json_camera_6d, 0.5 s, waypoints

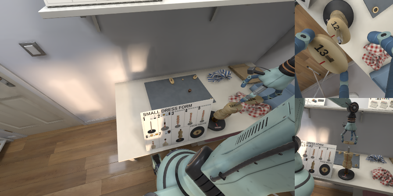R 504 -22 481, 0 51 86, 82 -50 29, 98, tips 0 -60 147, 44 25 147, -51 30 147. Base. Camera 725, 0 -57 -82
{"arm": {"position": [0.504, -0.022, 0.481], "rotation": [-0.573, -0.706, 0.417, 0.820, -0.495, 0.288], "gripper": 0.098, "thumb": [0.000, -0.060, 0.147], "index": [0.044, 0.025, 0.147], "middle": [-0.051, 0.030, 0.147]}, "base": [0.000, 0.000, 0.000]}

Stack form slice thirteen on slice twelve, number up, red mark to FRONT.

{"arm": {"position": [0.503, -0.030, 0.509], "rotation": [-0.555, -0.716, 0.423, 0.832, -0.481, 0.278], "gripper": 0.083, "thumb": [0.000, -0.054, 0.147], "index": [0.045, 0.026, 0.147], "middle": [-0.046, 0.023, 0.147]}, "base": [0.000, 0.000, 0.000]}
